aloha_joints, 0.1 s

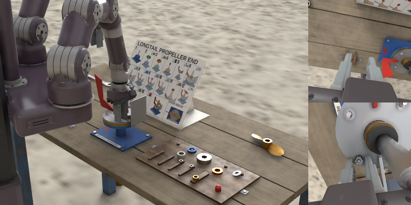R joints -44 42 45 71 0 23 -61, 352 96 107, 0 0 -100, 97 26 0, 22. L joints 33 30 8 101 0 40 -18, 401 414 307, 0 0 -100, 26 -96 0, 30. Torso joints 857. Base. Camera -368 -1420 945, 45 79 -42, 87 -50 0
[0.582, 0.516, 0.144, 1.771, 0.000, 0.706, -0.317, 0.32, -0.771, 0.728, 0.778, 1.231, 0.006, 0.399, -1.070, 0.23, 0.857, 0.000, 0.000, 0.000]

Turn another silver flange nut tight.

[0.582, 0.516, 0.144, 1.771, 0.000, 0.707, -0.317, 0.32, -0.775, 0.726, 0.778, 1.236, 0.005, 0.398, -0.865, 0.00, 0.857, 0.000, 0.000, 0.000]
